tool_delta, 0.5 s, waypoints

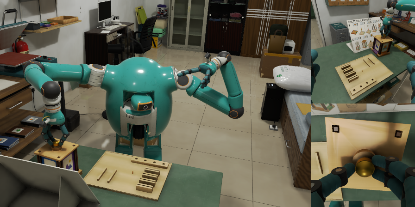R -393 680 1111, 1 100 -1, -97 1 26, 23, tips 0 -20 145, 12 21 146, -12 20 146. L 185 459 1343, -74 29 -61, -64 -3 77, 126, tips 0 75 145, 12 -74 147, -12 -74 147. Base. Camera 873, 2 40 92, 100 -4 0

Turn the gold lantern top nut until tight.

R498502499500500371499t500501500i500499500m500500500 L500500500 B500500500
